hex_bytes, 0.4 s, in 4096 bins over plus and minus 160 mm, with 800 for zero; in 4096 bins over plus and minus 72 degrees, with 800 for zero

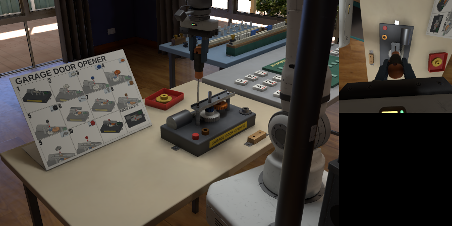R 82 353 1119, -1 100 0, -80 -1 60, 31. Base. Camera 645, -1 44 90, 100 3 0

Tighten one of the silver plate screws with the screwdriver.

7F88017CE803802C78CDC800800800
